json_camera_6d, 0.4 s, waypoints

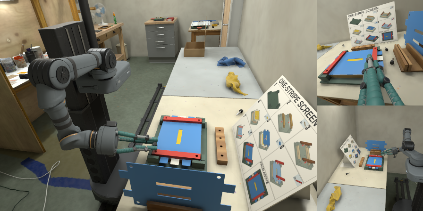R -18 140 701, 99 8 10, 10 4 -99, 20. Base. Camera 572, -7 -85 -52
{"arm": {"position": [-0.018, 0.140, 0.701], "rotation": [0.083, -0.996, -0.030, 0.098, 0.039, -0.994], "gripper": 0.020}, "base": [0.000, 0.000, 0.000]}

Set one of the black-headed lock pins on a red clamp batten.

{"arm": {"position": [-0.017, 0.149, 0.706], "rotation": [0.103, -0.994, -0.025, 0.108, 0.036, -0.993], "gripper": 0.010}, "base": [0.000, 0.000, 0.000]}
